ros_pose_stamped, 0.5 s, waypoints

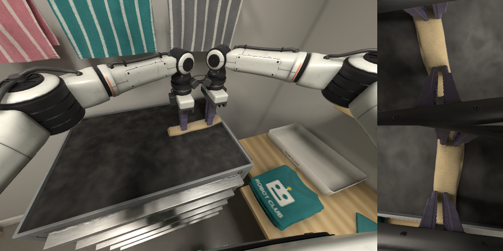R 543 -157 992, 0 0 -100, 99 15 0, 11. L 527 -41 992, 0 0 -100, -99 -15 0, 11. Base. Head -8 45. Camera 149 -11 1373, 70 -10 -71, -14 -99 0
right_pose: {position: {x: 0.5430, y: -0.1565, z: 0.9917}, orientation: {x: -0.654, y: -0.757, z: -0.001, w: 0.002}}
right_gripper: {position: 0.0113}
left_pose: {position: {x: 0.5267, y: -0.0414, z: 0.9916}, orientation: {x: -0.757, y: 0.653, z: 0.002, w: 0.000}}
left_gripper: {position: 0.0109}
base: {forward: 0.0000, left: 0.0000, turn_left: 0.000}
head: {pan: -0.139, tilt: 0.787}

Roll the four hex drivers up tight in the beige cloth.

right_pose: {position: {x: 0.5725, y: -0.1525, z: 0.9895}, orientation: {x: -0.654, y: -0.756, z: 0.000, w: 0.001}}
right_gripper: {position: 0.0114}
left_pose: {position: {x: 0.5561, y: -0.0369, z: 0.9870}, orientation: {x: -0.757, y: 0.653, z: 0.004, w: -0.001}}
left_gripper: {position: 0.0110}
base: {forward: -0.0001, left: 0.0000, turn_left: 0.000}
head: {pan: -0.139, tilt: 0.784}
